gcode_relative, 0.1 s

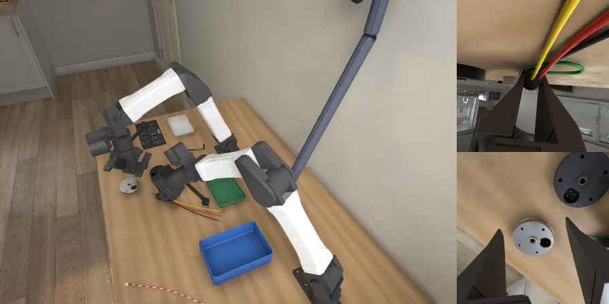R 413 -330 79, 2 -15 -99, -84 54 -9, 75. L 352 -189 15, 58 -48 -66, 66 75 4, 19. Camera 420 505 791, -30 -70 -65, -92 40 0

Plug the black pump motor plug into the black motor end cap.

T2 G91 G1 X-0.5 Y0.7 Z0.2 A0.1 B0.2 C0.1 S8.6
